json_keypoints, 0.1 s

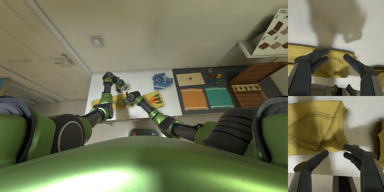R 413 150 850, 14 3 -99, 22 -98 0, 36, tips 0 -27 145, 12 26 147, -12 26 147. L 563 229 855, -10 -3 -99, 23 -97 0, 36, tips 0 27 145, 12 -26 146, -12 -26 146. Base. Head 0 66. Camera 94 2 1760, 40 0 -91, 0 -100 0
{"right": {"points": [396.2, 146.6, 968.7, 406.5, 177.7, 849.8, 419.0, 122.6, 849.9], "thumb": [0.0, -27.2, 145.1], "index": [11.5, 26.5, 146.7], "middle": [-11.5, 26.3, 146.8]}, "left": {"points": [575.0, 231.9, 974.3, 569.3, 201.4, 855.0, 556.2, 256.2, 854.9], "thumb": [0.0, 27.4, 145.1], "index": [11.5, -25.8, 146.1], "middle": [-11.5, -26.3, 146.3]}, "base": [0.0, 0.0, 0.000], "head": [-0.001, 1.152]}

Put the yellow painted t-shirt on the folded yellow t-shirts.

{"right": {"points": [398.3, 161.0, 968.0, 408.4, 192.6, 849.1, 421.1, 137.0, 849.2], "thumb": [0.0, -27.5, 145.1], "index": [11.5, 26.7, 146.9], "middle": [-11.5, 26.6, 146.8]}, "left": {"points": [574.9, 231.7, 974.4, 569.3, 201.0, 855.0, 556.0, 256.4, 855.0], "thumb": [0.0, 27.7, 145.2], "index": [11.5, -26.2, 146.2], "middle": [-11.5, -26.7, 146.4]}, "base": [-1.8, -9.3, 0.000]}
